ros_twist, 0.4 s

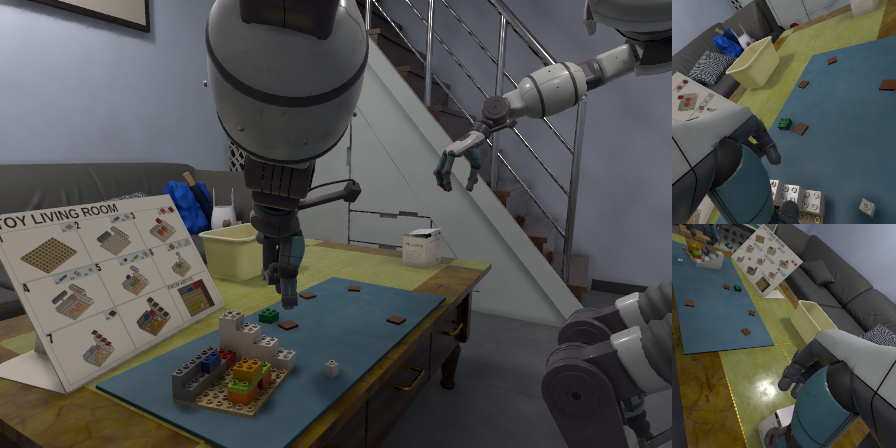R 543 -458 276, 0 0 -100, 70 71 0, 50, tips 22 23 153, 30 93 155, 6 93 154. L 559 343 133, 0 0 -100, -78 63 0, 31, tips 24 -21 139, 25 -91 136, 8 -54 93. Camera 105 865 369, 55 -82 -16, -83 -56 1

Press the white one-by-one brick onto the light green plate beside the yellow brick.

right_twist: {linear: {x: 0.000, y: 0.000, z: 0.000}, angular: {x: 0.00, y: 0.00, z: 0.00}}
right_gripper: {position: 0.050}
right_thumb: {thumb_x: 0.000, thumb_y: 0.000, thumb_z: 0.000}
right_index: {index_x: 0.000, index_y: 0.000, index_z: 0.000}
right_middle: {middle_x: 0.000, middle_y: 0.000, middle_z: 0.000}
left_twist: {linear: {x: -0.098, y: -0.029, z: -0.030}, angular: {x: 0.00, y: -0.02, z: 0.66}}
left_gripper: {position: 0.020}
left_thumb: {thumb_x: 0.001, thumb_y: -0.004, thumb_z: 0.006}
left_index: {index_x: 0.002, index_y: 0.008, index_z: 0.000}
left_middle: {middle_x: 0.000, middle_y: 0.000, middle_z: 0.000}
